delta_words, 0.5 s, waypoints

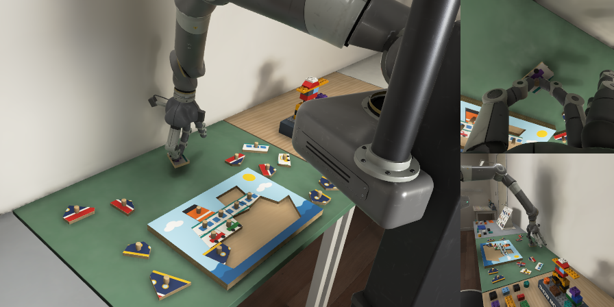R -92 716 1169, -6 100 3, 34 -1 94, 7, tips 0 -17 175, 30 119 162, 0 13 177, -30 119 162. Base. Camera 782, 4 52 85, 100 -9 0

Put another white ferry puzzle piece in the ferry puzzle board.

R right 94 up 18 near 67 tipnear 1 ccw 43 close 7t500509497i500487509m500488495r500485510 B500500500
